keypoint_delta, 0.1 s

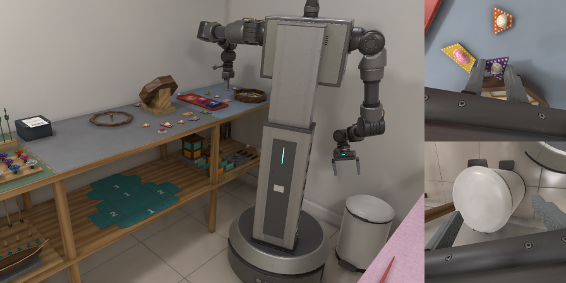R 768 889 1638, 16 90 -40, -82 35 46, 110. L 112 574 2165, 0 100 0, 27 0 96, 30. Base. Camera 1423, 1 40 92, 100 -3 0

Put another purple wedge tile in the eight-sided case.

R500500500 L561500515508500491497500505 B500500500
